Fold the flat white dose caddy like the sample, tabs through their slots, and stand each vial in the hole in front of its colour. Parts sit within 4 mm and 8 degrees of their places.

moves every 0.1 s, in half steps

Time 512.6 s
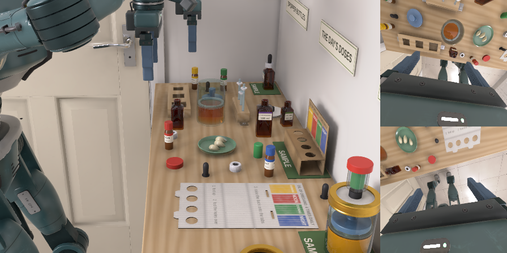C525 R480584500500600500498500400110e454539430 L502593584500600501500501400110e449547636

hold
B500499501
B500495502
B499490505
B498485507
B498481510
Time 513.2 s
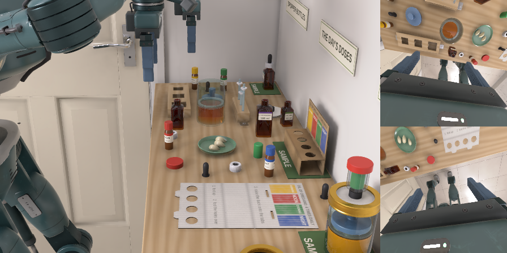C525 R480584497500600500499500400110e455539427 L501593582500600501501501400110e447547633

B498477512
B497473514
B497470515
B497467517
B497464519
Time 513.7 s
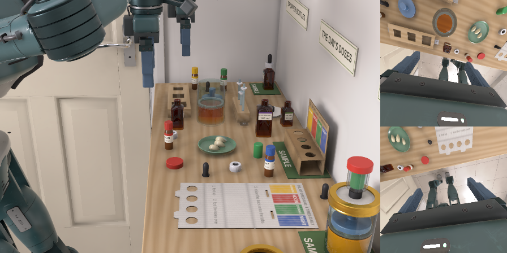C525 R480584488500600500505500400110e459539417 L496593574500600501506501400110e440547622

B497462520
B497461520
B496462520
B496461520
B497462519
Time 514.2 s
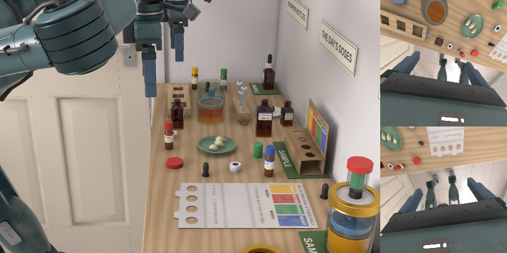C525 R481584475500600500512500401110e465539403 L491593562500600501513501401110e431547606

B497463519
B497465518
B497468517
B497471515
B497475513
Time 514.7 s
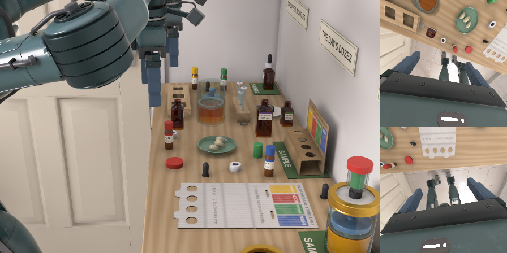C525 R483584465500600500518500402110e472539391 L487593552500600501519501402110e425547591

B498478511
B499482509
B499487507
B499492504
hold
